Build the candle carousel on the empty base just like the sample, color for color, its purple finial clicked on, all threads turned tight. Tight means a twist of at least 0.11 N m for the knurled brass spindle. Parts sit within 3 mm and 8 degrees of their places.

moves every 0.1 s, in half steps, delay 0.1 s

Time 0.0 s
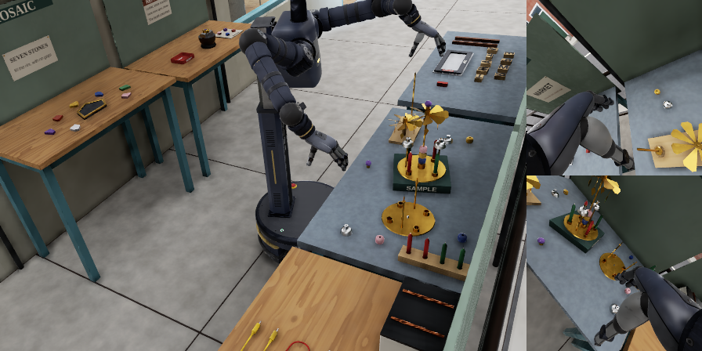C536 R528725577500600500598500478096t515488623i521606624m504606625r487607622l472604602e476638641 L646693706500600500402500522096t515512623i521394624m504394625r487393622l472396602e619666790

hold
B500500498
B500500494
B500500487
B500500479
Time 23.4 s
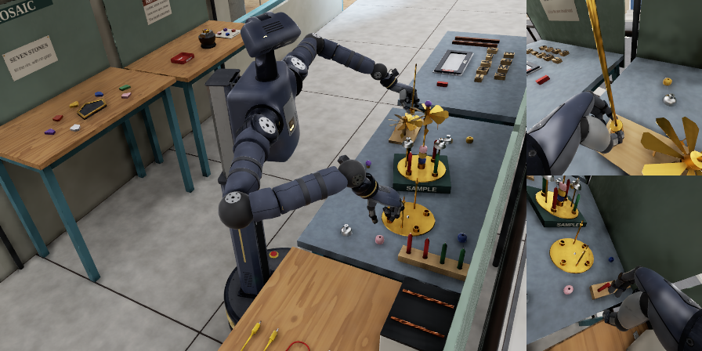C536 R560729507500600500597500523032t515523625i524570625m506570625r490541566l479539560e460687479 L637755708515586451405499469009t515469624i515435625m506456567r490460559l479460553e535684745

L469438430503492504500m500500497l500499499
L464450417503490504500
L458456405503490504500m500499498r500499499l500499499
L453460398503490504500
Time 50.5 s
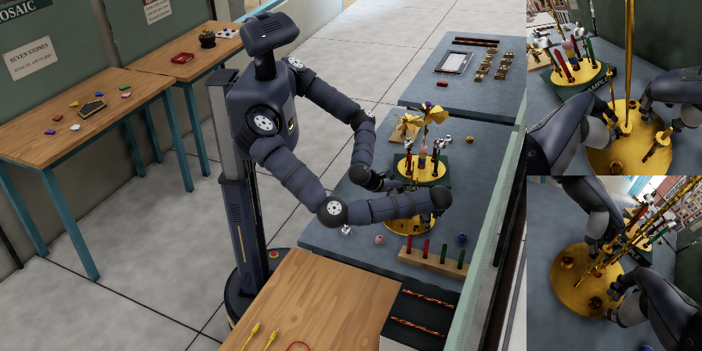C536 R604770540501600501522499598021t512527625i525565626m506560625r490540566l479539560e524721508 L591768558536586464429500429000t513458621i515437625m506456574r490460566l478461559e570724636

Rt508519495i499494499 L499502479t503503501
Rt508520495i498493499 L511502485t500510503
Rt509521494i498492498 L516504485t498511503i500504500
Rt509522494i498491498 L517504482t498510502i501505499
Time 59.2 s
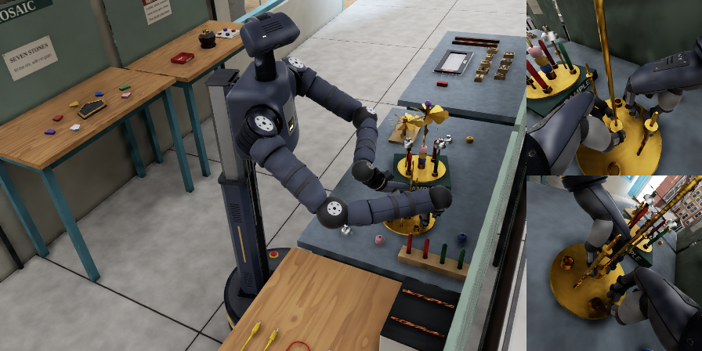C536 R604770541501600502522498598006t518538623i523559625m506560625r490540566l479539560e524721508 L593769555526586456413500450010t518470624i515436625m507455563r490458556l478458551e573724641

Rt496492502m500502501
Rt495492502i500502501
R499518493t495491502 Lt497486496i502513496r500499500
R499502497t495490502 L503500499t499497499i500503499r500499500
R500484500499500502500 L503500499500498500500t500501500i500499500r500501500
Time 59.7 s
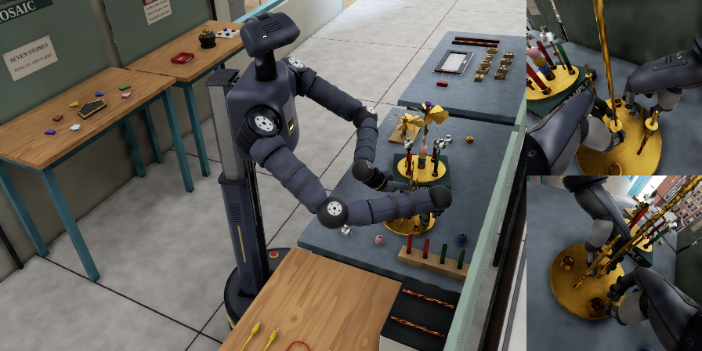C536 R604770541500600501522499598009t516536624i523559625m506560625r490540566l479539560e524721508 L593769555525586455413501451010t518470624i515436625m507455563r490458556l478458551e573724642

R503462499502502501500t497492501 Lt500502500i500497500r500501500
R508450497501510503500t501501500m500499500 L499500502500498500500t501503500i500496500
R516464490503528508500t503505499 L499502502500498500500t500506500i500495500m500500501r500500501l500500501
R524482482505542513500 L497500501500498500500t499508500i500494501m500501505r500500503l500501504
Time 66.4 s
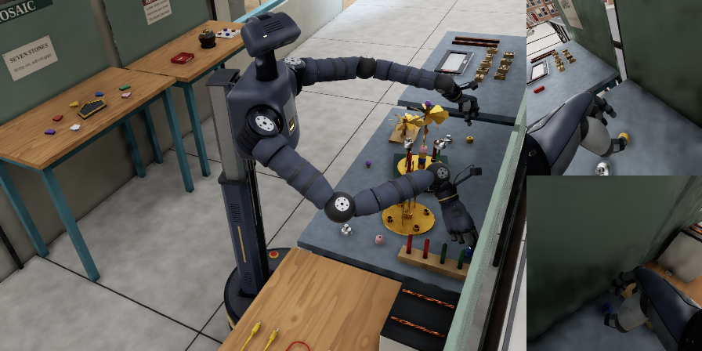C536 R627759507537593499499500400038t515520624i523574626m506573626r490540566l479539560e530723516 L684749662525593473426500433025t515481625i515426626m506456574r490460566l479461560e583696697

hold
hold
R499518502
R499536502501500498500
R499546502e494512504
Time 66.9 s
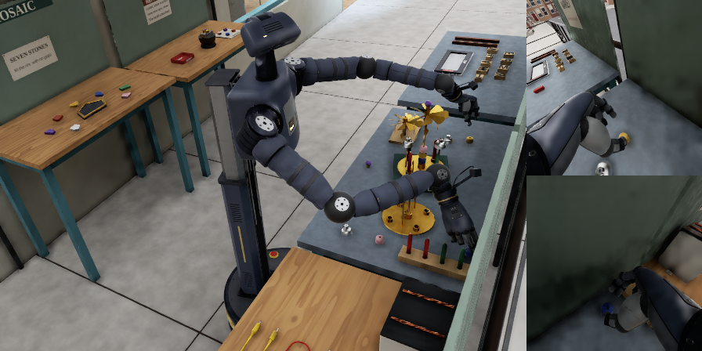C536 R627761507537593499499500400038t515520624i523574626m506573626r490540566l479539560e530724516 L684749662525593473426500433025t515481625i515426626m506456574r490460566l479461560e583696697

R500540500
R498532499
R499522502
hold
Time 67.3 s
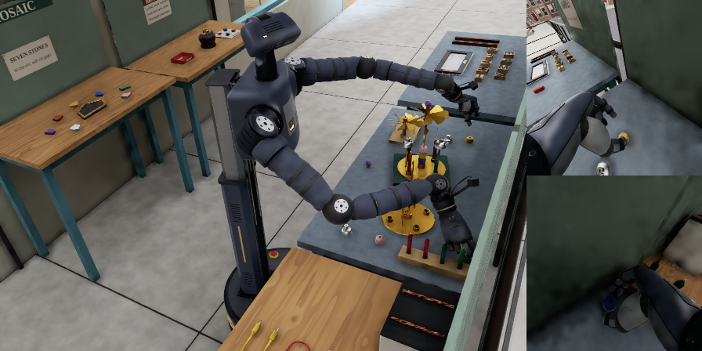C536 R627769507538593500499500400038t515520624i523574626m506573626r490540566l479539560e529726517 L684749662525593473426500433025t515481625i515426626m506456574r490460566l479461560e583696697

hold
hold
R500500500t500506500i500494500m500494500
hold
Rt500505500i500493500m500494500
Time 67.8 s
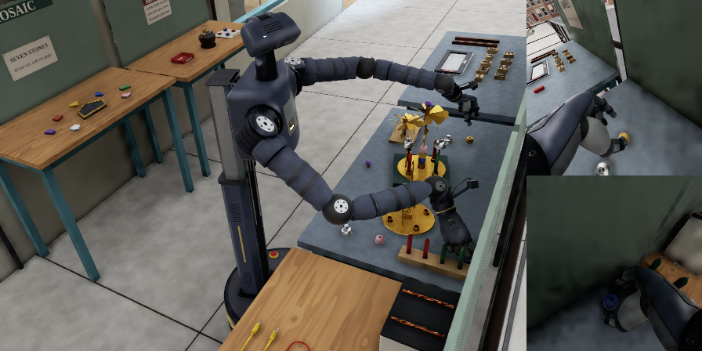C536 R627771507538593500499500400032t515523624i523571626m506570626r490540566l479539560e529727518 L684749662525593473426500433025t515481625i515426626m506456574r490460566l479461560e583696697

Rt500504500i500493500m500494500
Rt500504500i500493500m500494500
Rt500501500i500498499m500494499
Rt500502499i500497499m500498499
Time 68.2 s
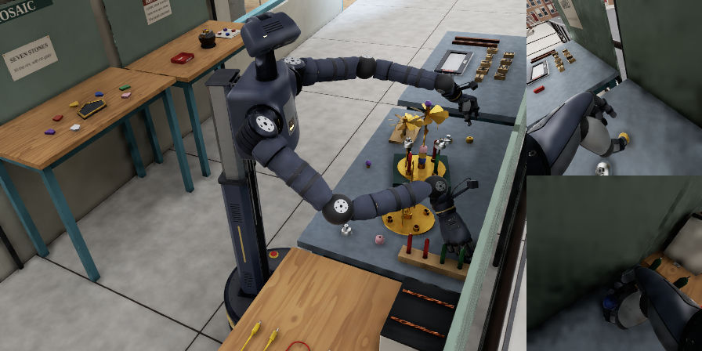C536 R627771507538593500499500400023t515526625i524564626m506564626r490540566l479539560e529727518 L684749662525593473426500433025t515481625i515426626m506456574r490460566l479461560e583696697

Rt501508498i500495498m500498498r500500499l500500499
Rt501513497i499494498m500497498r500500497l500500497
Rt501510498i499495499m500497499l501500497
R500492500r500500497
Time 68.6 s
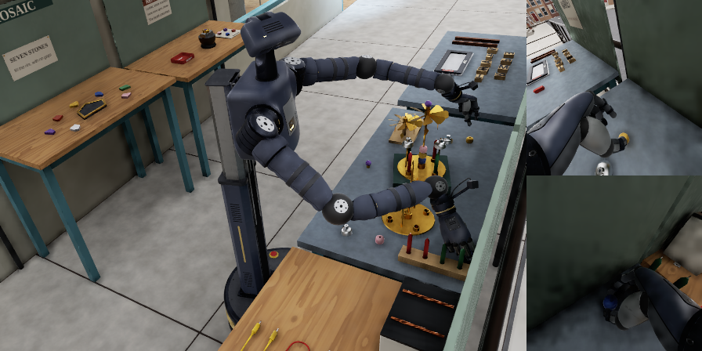C536 R627771507538593500499500400021t515527624i524563625m506563625r490540564l479539558e529727518 L684749662525593473426500433025t515481625i515426626m506456574r490460566l479461560e583696697

R500480500r500500497l501501497
R496464503500494500500
R493454510500484500500r500500497l500500498
R487450518500472500500r500501497l500500498
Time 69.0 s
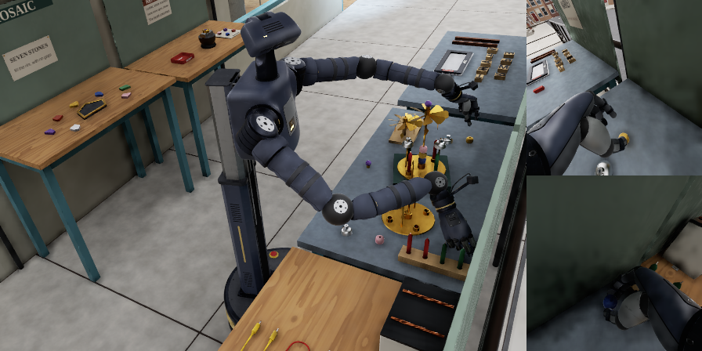C536 R626765508538593501502500400022t515527624i524564626m506563625r490540561l479540555e529726517 L684749662525593473426500433025t515481625i515426626m506456574r490460566l479461560e583696697

R481450526500458500500
R476450533499448502500e458486447
R475448535500446500500t501510498i499494499m500496499r500501498l500501498e460480448
R476448533502446501500t501511497i499493498
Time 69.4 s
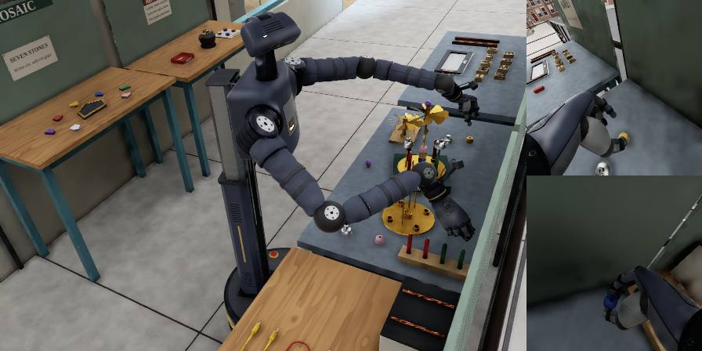C536 R622755514535593512534499406022t515527624i524564626m506563625r490541558l479540553e522724508 L684749662525593473426500433025t515481625i515426626m506456574r490460566l479461560e583696697

R476448533502444501500t501512497m500495498
R476448533500444500500r500501499l500501499
R476448533500444500500i499493498
R477448531502444501500r500501499
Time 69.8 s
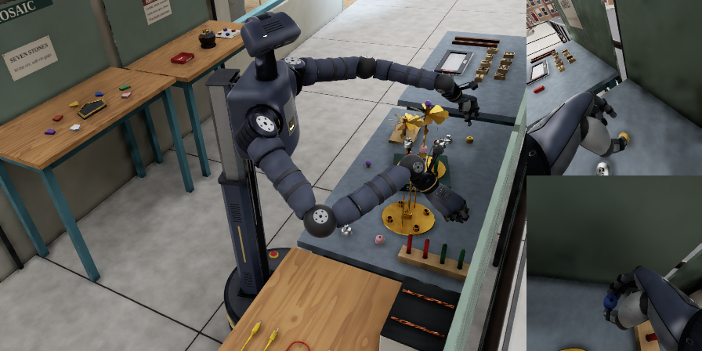C536 R617744522527593525569500427021t515527624i524563626m507563625r490542556l478541551e514720499 L684749662525593473426500433025t515481625i515426626m506456574r490460566l479461560e583696697

R478450532503444499500
R478452534503446499500
R477450535500446500500
R478450534500444500500e501468485
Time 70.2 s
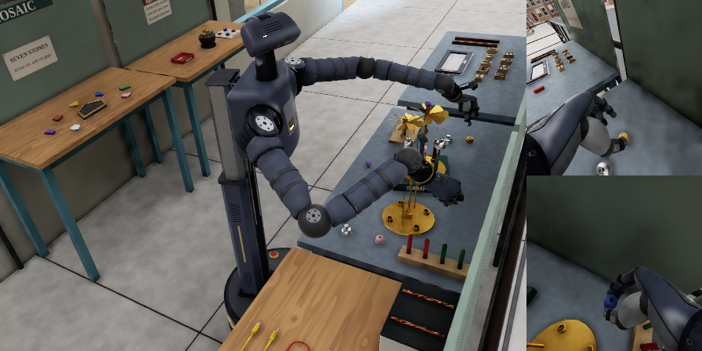C536 R611733529515593535592500461021t515527624i524563626m507563625r490543556l478542551e510715494 L684749662525593473426500433025t515481625i515426626m506456574r490460566l479461560e582696697

R478450534502444501500e507470490
R478450534502444501500
R477450535500444500500t502510497i499494498m499496498
R477450535500444500500t501509498m499497499
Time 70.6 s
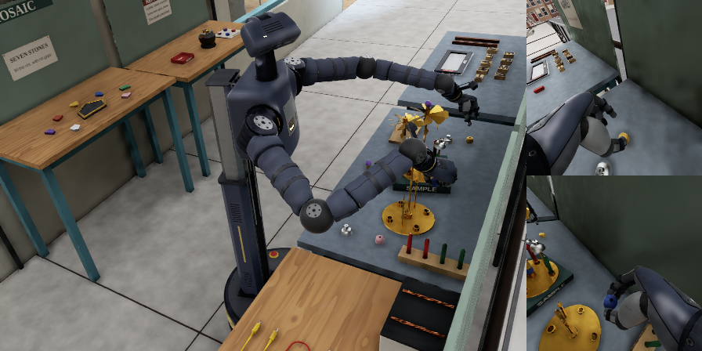C536 R606722537499593538600500501021t515527624i524563626m507563625r490543556l478542551e511709492 L684749662525593473426500433025t515481625i515426626m506456574r490460566l479461560e583696697

R478452538500444500500
R478452538500444500500t501509498
R476452537500444500500i499495499
R476454537500446500500
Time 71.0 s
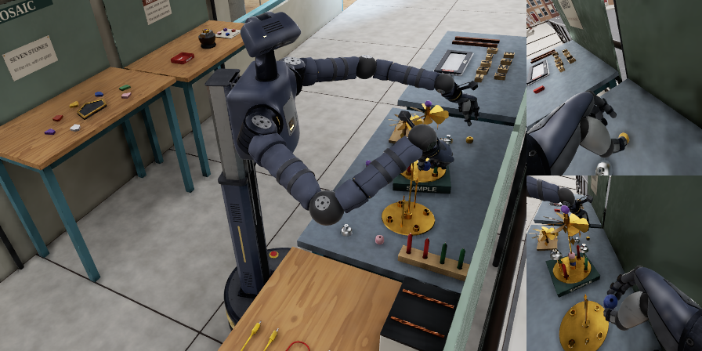C536 R600712545484593534591500542021t515527624i524563626m506563625r490543556l478542551e518705494 L684749662525593473426500433025t515481625i515426626m506456574r490460566l479461560e583696697

R476454537500448500500
R479462534500454500500
R484478525500464500500
R490504517501476503500
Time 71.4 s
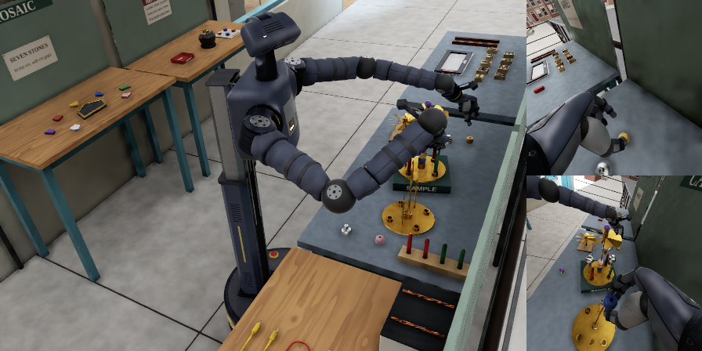C536 R595703552474593526570500571022t515527624i524564626m506563625r490543556l478542551e527700500 L684749662525593473426500433025t515481625i515426626m506456574r490460566l479461560e583696697

R495526506
R497530501500498500500
hold
R500502500500500500500
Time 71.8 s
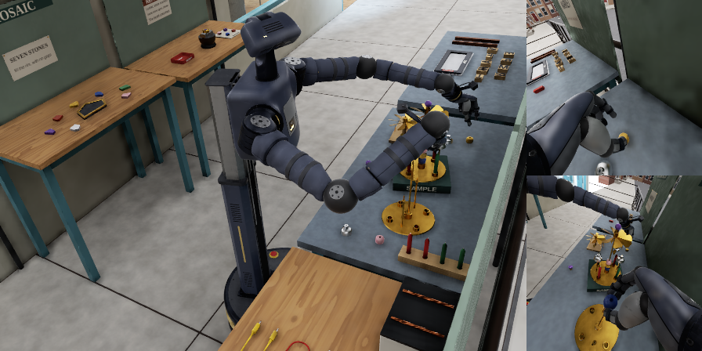C536 R594707554471593524564500577022t515527624i524564626m506563625r490543556l478542551e529701501 L684749662525593473426500433025t515481625i515426626m506456574r490460566l479461560e583696697

L499498502
hold
R500500500
R498502499
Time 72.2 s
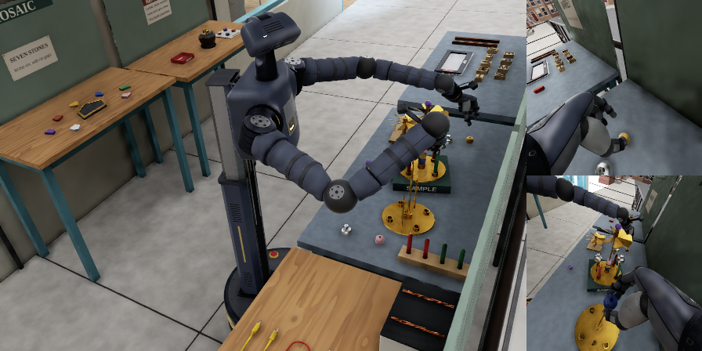C536 R594707554471592524564500577022t515527624i524564626m506563625r490543556l478542551e529702502 L684749662525593473426500433025t515481625i515426626m506456574r490460566l479461560e582696697

R500508500
R500516500
R500518500
R501518498
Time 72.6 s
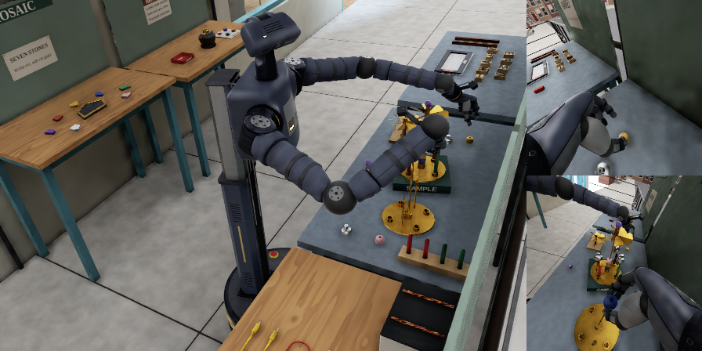C536 R594709554471592524564500577022t515527624i524564626m506563625r490543556l478542551e528703501 L684748662525593473426500433025t515481625i515426626m506456574r490460566l479461560e582696697

R501516498
R500516500
R499526502
R498542499
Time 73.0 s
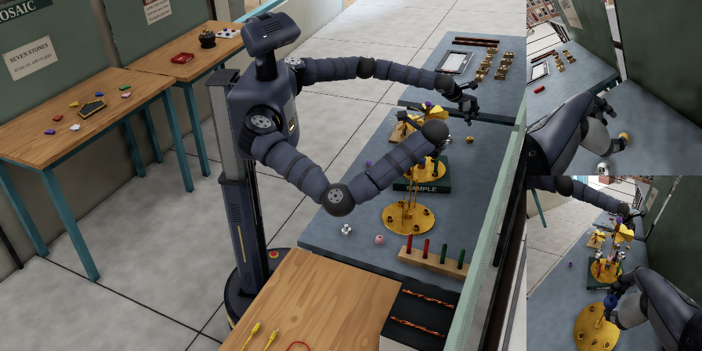C536 R594713554471592524564500577022t515527624i524564626m506563625r490543556l478542551e527704501 L684749662525593473426500433025t515481625i515426626m506456574r490460566l479461560e582696697

R498560499
R500576500
R500586500e480534500
R500588500e480532500
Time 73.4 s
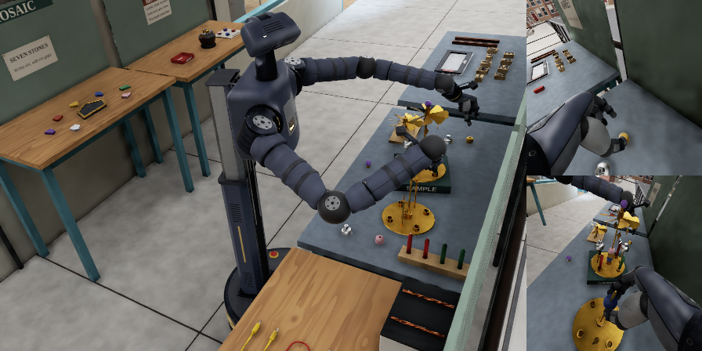C536 R594727554471592524564500577022t515527624i524564626m506563625r490543556l478542551e525711502 L684749662525593473426500433025t515481625i515426626m506456574r490460566l479461560e582696697

R501586498
R500586500
R500586500
R500584500
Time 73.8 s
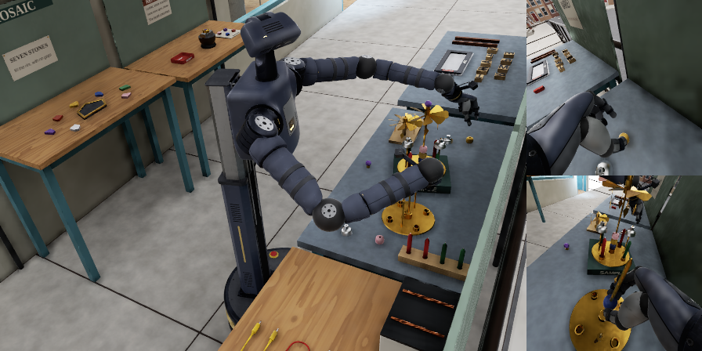C536 R594746554471592524564500577021t515527624i524564626m506563625r490543556l478542551e521718502 L684749662525593473426500433025t515481625i515426626m506456574r490460566l479461560e582696697

R500574500
R500560500
R500540500
R498526499
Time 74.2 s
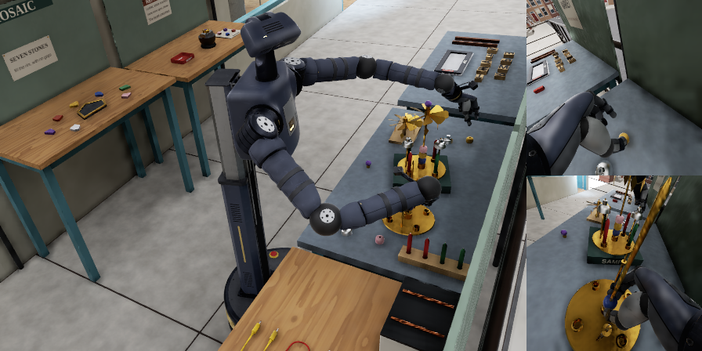C536 R594761554471592525564500577021t515527624i524564626m506563625r490543556l478542551e519724505 L684749662525593473426500433025t515481625i515426626m506456574r490460566l479461560e582696697

R500512500t500508498i499494498m501498499r499500500
hold
hold
hold
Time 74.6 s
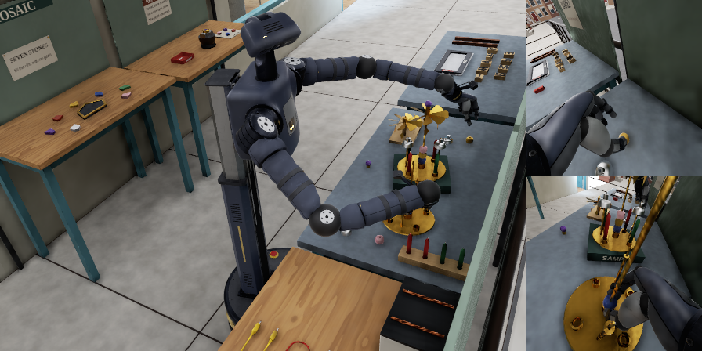C536 R594764554471592524564500577022t515527624i524564626m507563625r490542556l478542551e518726506 L684749662525593473426500433025t515481625i515426626m506456574r490460566l479461560e582696697

hold
Rt500504499i500497499m500499500 L500522500t500499500i500501500
R501500498500502500500t501500500i500500501m499500500 L498542499
Rt500499500i500502500m500502500 L498552499
R500500500500502500500t500497500i500503500m500503500 L500548500
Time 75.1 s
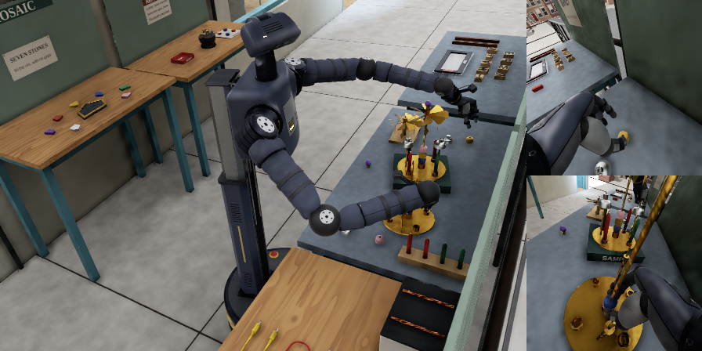C536 R594764553471592525565500576023t515526624i524564626m507564626r489542556l478542551e518726506 L684753662525593473426500433024t515480625i515426626m506456574r490460566l479461560e582698696

R500500500500502500500t500496500i500504499m501504500 L501530498
R498498499t500494500i500508500m500508500r500499502l500499501
R498488499t500497500i500506500m500506500r501497503l501497503
R500476500r500499506l501498505
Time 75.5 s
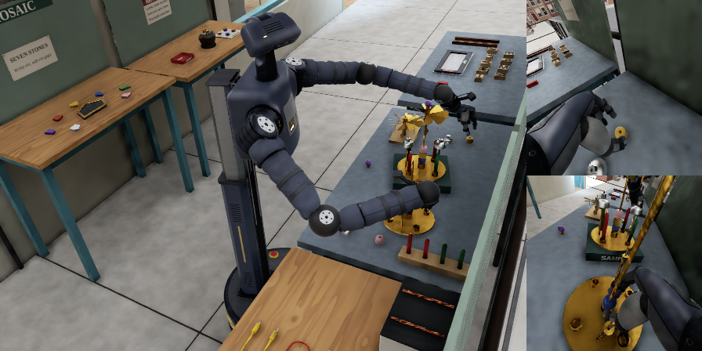C536 R595764553471592525566500575032t515522624i524569626m507569625r490542556l478541551e518726505 L684760662525593473426500433024t515480625i515426626m506456574r490460566l479461560e582701694

R502464496r500499504
R503458493500502500500r500500503
R508466477498502499500r500500502l500501503
R509478462497504496500r500500502
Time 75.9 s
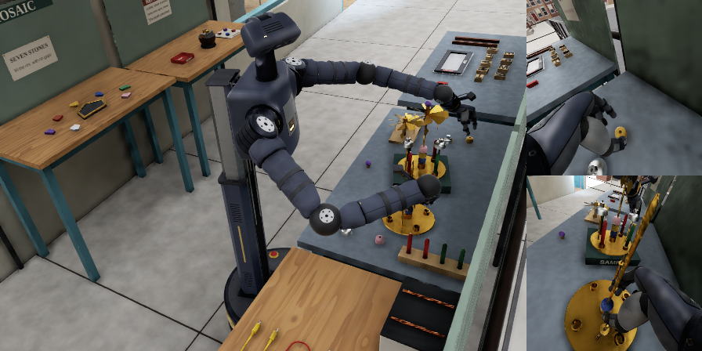C536 R595757553472593525566500575037t515521624i524573626m507573625r490540562l478539556e518723504 L684760662525593473426500433024t515480625i515426626m506456574r490460566l479461560e582701695

R492482446494508493500r500500502l500500502
R472478432491510491500r500500502e449482454
R447474424490512489500r500500502l501500501e424478440
R430472423488514488500r500500502l501500501
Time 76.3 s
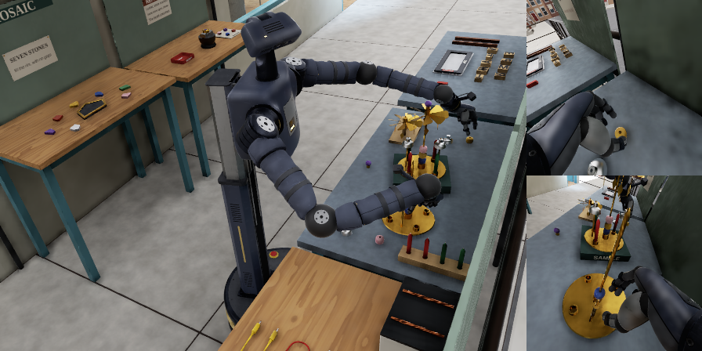C536 R594752541477595522570500572037t515521624i524573626m507573625r490540564l478540558e513720498 L684760662525593473426500433024t515480625i515426626m506456574r490460566l479461560e582701695

R417474428486514487500
R411474436486514487500l500499501
R405474444485514489500
R402474450485512489500
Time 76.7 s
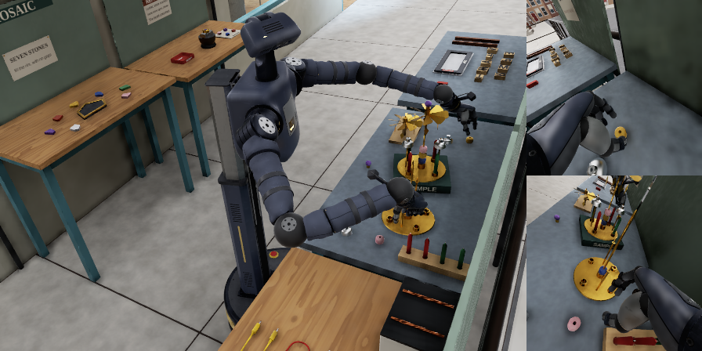C536 R577746526489598514577500564037t515521624i524573626m507573625r490540566l479539560e490714486 L684760661525593473426500433024t515480625i515426626m506456574r490460566l479461560e582701695

R403476452485510489500
R410478456485510491500
R431482468488508492500
R455488479493506497500
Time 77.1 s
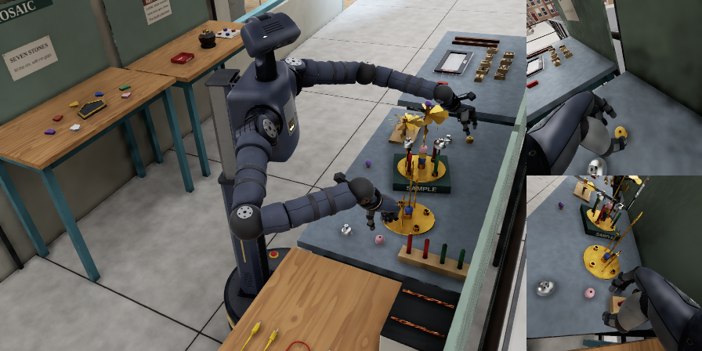C536 R557741515498600503582500557037t515521624i524573626m507573625r490540566l478539560e463695479 L684759661525593473426500433024t515480625i515426626m506456574r490460566l479461560e582701695

R478494490496502498500
hold
hold
hold
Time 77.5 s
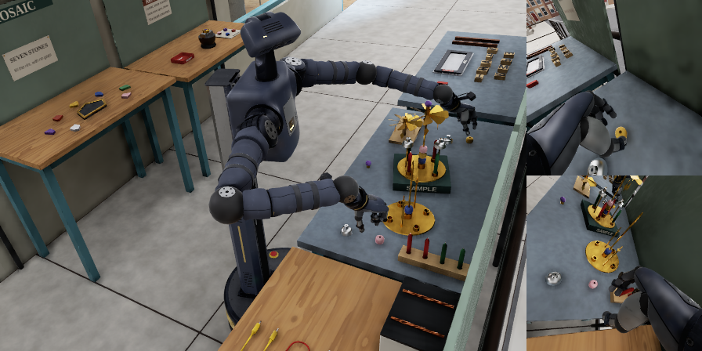C536 R551740512501600500584500555037t515521624i524573626m507573625r490540566l478539560e455683480 L684760662525593473426500433024t515480625i515426626m506456574r490460566l479461560e582701695

L500518500498500499500
L500536500
R500500500 L500544500
L500540500
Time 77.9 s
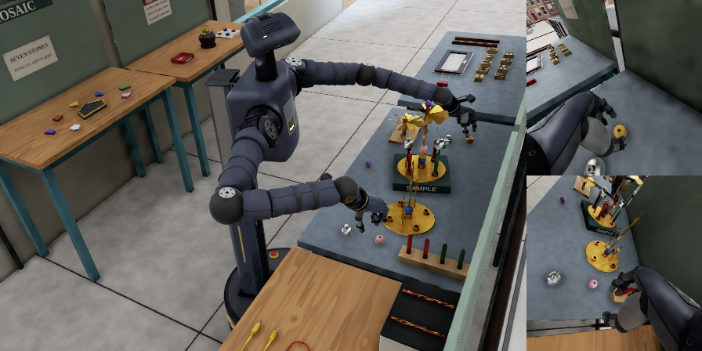C536 R551740512501600500584500555037t515521624i524573626m507573625r490540566l478539560e455683480 L684763662525593472426500433024t515480625i515426626m506456574r490460566l479461560e582703694

L498532499
L498520499
L500508500
hold
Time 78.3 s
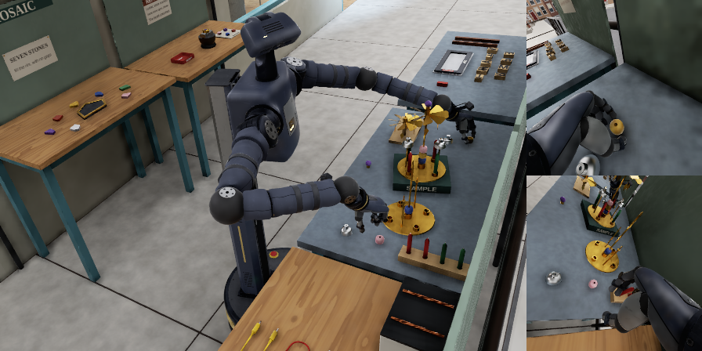C536 R551740512501600500584500555037t515521624i524573626m507573625r490540566l478539560e455683480 L684770661525593472426500433024t515480625i515426626m506456574r490460566l479461560e582706691

hold
hold
Lt500495500i500506500
L499500502
Lt500495500i500506500
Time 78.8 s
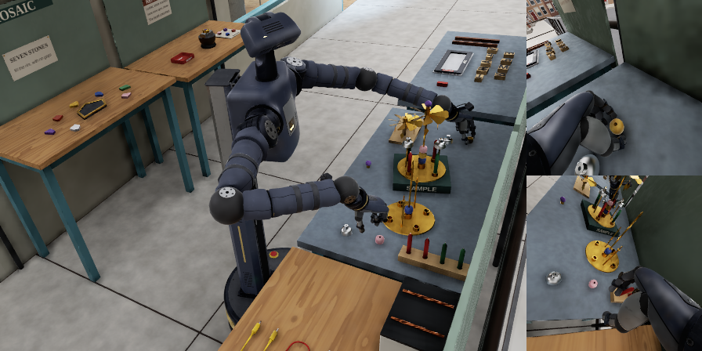C536 R551740512500600500584500555037t515521624i524573626m507573625r490540566l478539560e455683480 L684770661525593472426500433020t515477625i515429626m506456574r490460566l479461560e582706691

Lt500495500i500506500
Lt500495500i500506500
Lt499495500i500507500
Lt500496499i501505499
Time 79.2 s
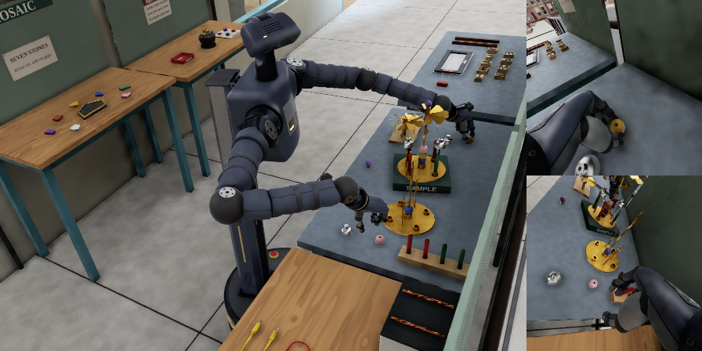C536 R551740512500600500584500555037t515521624i524573626m507573625r490540566l478539560e455683480 L684770662525593472426500433013t515473625i515435626m506456574r490460566l479461560e582706691

Lt500492498i501509497m500500498r500500498l500499498
R500500500 Lt501488496i502512495m500500497r500500497l501500497
Li501511496m500500497r500500497l501500497
L501492498t501486497i502512497m500500497r500500497l501500497
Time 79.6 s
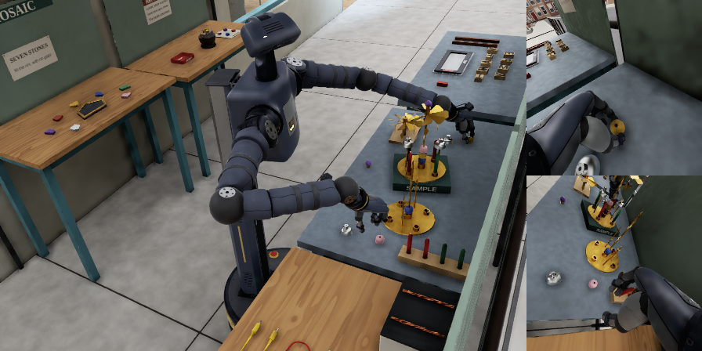C536 R551740512501600500584500555037t515521624i524573626m507573625r490540566l478539560e455683480 L684771662525593472426500433012t515473624i515436625m506456572r490460564l479461557e582706691

L499478497t501486497m500500497r500500497
L494458490m500500497r500500497l500500498e501478516
L485440475502500501500i502513496m500500497r500500497l500500498e502466519
L474426452503502504500
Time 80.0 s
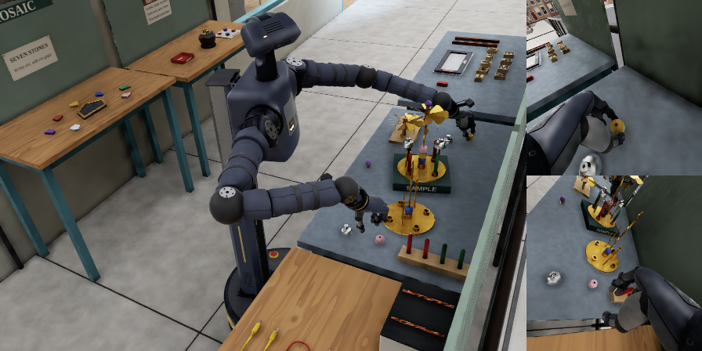C536 R551740512500600500584500555037t515521624i524573626m507573625r490540566l478539560e455683480 L683766661525593472426500433011t515472624i516435626m506456568r490460561l479461555e582704693

L463420432503504504500m500500497r500499497l500499498
L457416422503504504500
L454416419502504505500m500500497
L455416417502504505500m500499498r499499499l500499499e515458478
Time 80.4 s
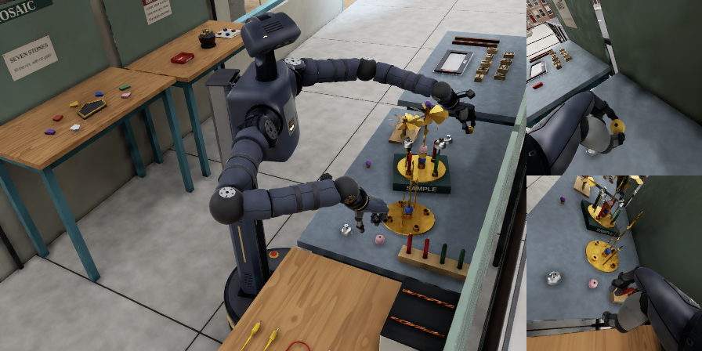C536 R551740512500600500584500555037t515521624i524573626m507573625r490540566l478539560e455683480 L675747646523594473425500434012t515472625i516436626m507456565r491459557l479460552e583697695

L455418417502504505500
L453418416504506506500
L452420418504506506500t502487497r500499499l500499499
L451420417
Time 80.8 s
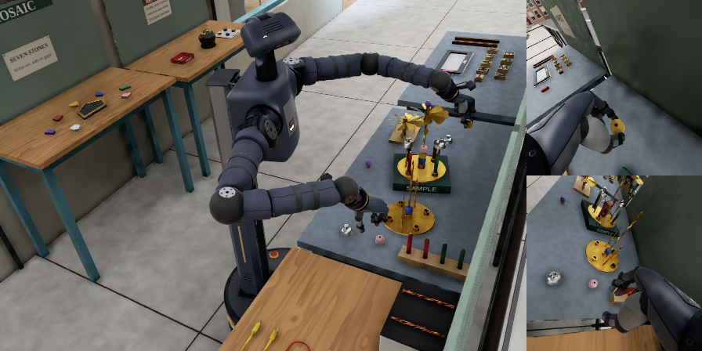C536 R551740512500600500584500555037t515521624i524573626m507573625r490540566l478539560e455683480 L665730628518595475423498437012t515472625i516436626m507455563r490458557l478459551e586689689

L449422416503502504500
Re502500501 L445428415503504504500e509458443
L442434413503504504500e507458443
Re500500500 L434444414e505468443
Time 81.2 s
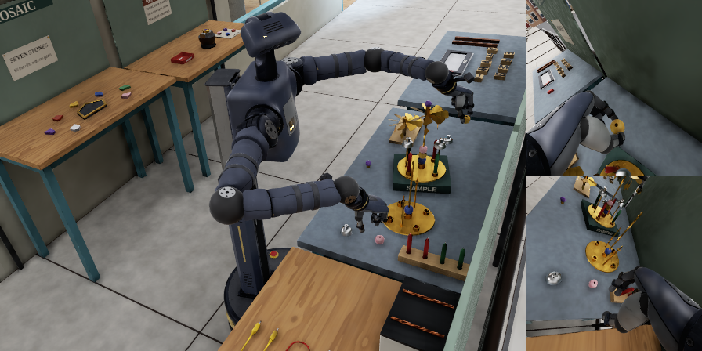C536 R551740512500600500584500555037t515521624i524573626m507573625r490540566l478539560e455683480 L653714610516596476421498439012t516473625i516436626m507455563r490458556l478458551e588681678

L426454417500502500500e501476445
L421466419e499486446
L416470416497500496500e498486439
L409484417497500496500e493474444
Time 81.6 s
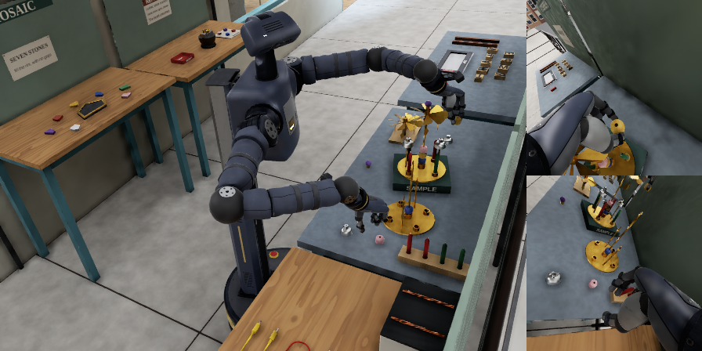C536 R551740512501600500584500555037t515521624i524573626m507573625r490540566l478539560e455683480 L637704592516596476420498439012t516473625i516436626m507455563r490458556l478458551e589675666

L406488418497500496500e487446443
L405492420497500496500e479426441
L405494420495500496500e473428436
L406494423495500496500e467438429
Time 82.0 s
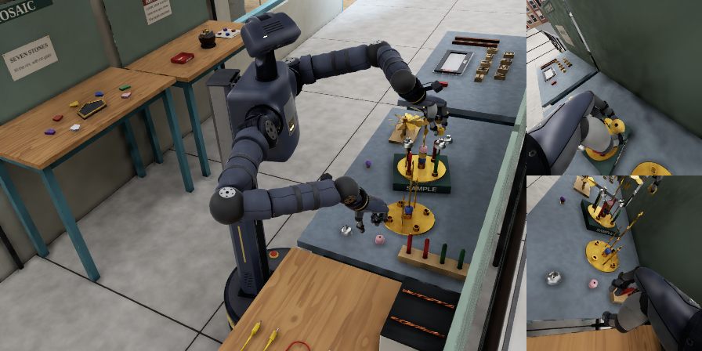C536 R551740512500600500584500555037t515521624i524573626m507573625r490540566l478539560e455683480 L617702574520594474421500439012t516473625i516436626m507455563r490458556l478458551e586665653

L406496423496500498500e465460424
L414500429496500498500e469484426
L430508443497500496500
L452522462
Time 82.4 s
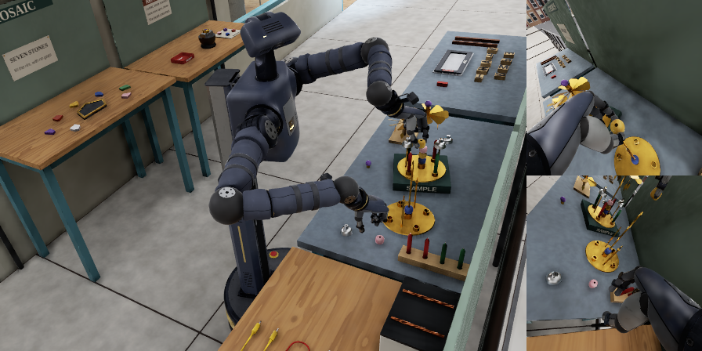C536 R551740512501600500584500555037t515521624i524573626m507573625r490540566l478539560e455683480 L598702558522593471421500439012t516473625i516436626m507455563r490458556l478458551e579656637

L477534483
L495532496
hold
hold
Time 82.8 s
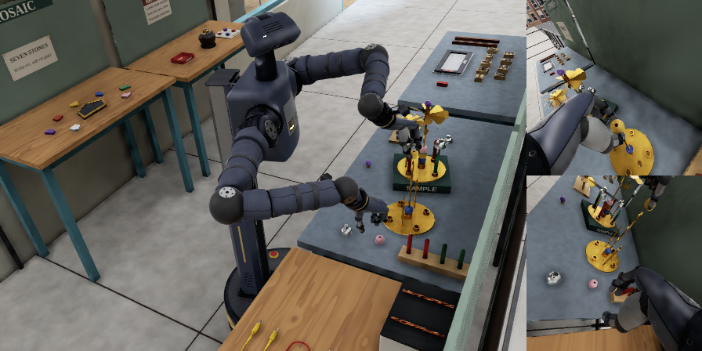C536 R551740512500600500584500555037t515521624i524573626m507573625r490540566l478539560e455683480 L593708554523593471421501439012t516473625i516436626m507455563r490458556l478458551e577660631

hold
hold
hold
hold
L503500504
